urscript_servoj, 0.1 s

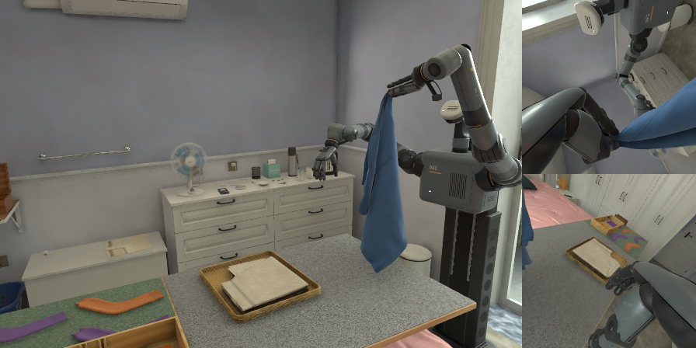R joints 33 116 -16 120 111 -57 31, 520 -332 1164, -3 16 -99, 100 8 -2, 74, tips 17 1 124, 28 91 125, 6 92 125, -17 92 121. L joints 108 33 -6 48 123 -103 -104, 528 2 1526, 32 -88 -34, 94 34 0, 0, tips 16 -33 122, 23 -47 124, 6 -45 124, -13 -48 121. Torso joints 640. Base. Camera 1615 845 1541, -51 -83 -22, -85 53 -3
servoj([0.5813, 2.0213, -0.2820, 2.1017, 1.9382, -0.9911, 0.5496]) # right
rq_move(60) # right
set_thumb([0.017, 0.001, 0.124]) # right
set_index([0.028, 0.091, 0.125]) # right
set_middle([0.006, 0.092, 0.125]) # right
set_ring([-0.017, 0.092, 0.121]) # right
servoj([1.8781, 0.5810, -0.0993, 0.8390, 2.1433, -1.7987, -1.8180]) # left
rq_move(255) # left
set_thumb([0.016, -0.033, 0.122]) # left
set_index([0.023, -0.047, 0.124]) # left
set_middle([0.006, -0.045, 0.124]) # left
set_ring([-0.013, -0.048, 0.121]) # left
set_torso([0.640])
set_base([0.000, 0.000, 0.0000])

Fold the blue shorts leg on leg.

servoj([0.6152, 1.8524, -0.2511, 1.9806, 1.9921, -1.0994, 0.4761]) # right
rq_move(68) # right
set_thumb([0.017, 0.002, 0.124]) # right
set_index([0.028, 0.090, 0.125]) # right
set_middle([0.006, 0.091, 0.125]) # right
set_ring([-0.017, 0.091, 0.121]) # right
servoj([1.8790, 0.5810, -0.0990, 0.8376, 2.1435, -1.7993, -1.8195]) # left
set_thumb([0.020, -0.064, 0.109]) # left
set_index([0.022, -0.028, 0.115]) # left
set_middle([0.006, -0.037, 0.118]) # left
set_ring([-0.012, -0.048, 0.121]) # left
